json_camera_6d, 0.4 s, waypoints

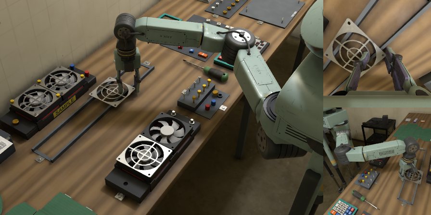R -117 -76 1537, -1 73 68, 98 -13 15, 43. Base. Camera 1025, 1 -73 -68
{"arm": {"position": [-0.117, -0.076, 1.537], "rotation": [-0.205, -0.670, 0.714, 0.979, -0.134, 0.155], "gripper": 0.043}, "base": [0.000, 0.000, 0.000]}

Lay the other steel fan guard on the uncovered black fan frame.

{"arm": {"position": [-0.115, -0.097, 1.514], "rotation": [-0.206, -0.670, 0.713, 0.978, -0.134, 0.158], "gripper": 0.032}, "base": [0.000, 0.000, 0.000]}
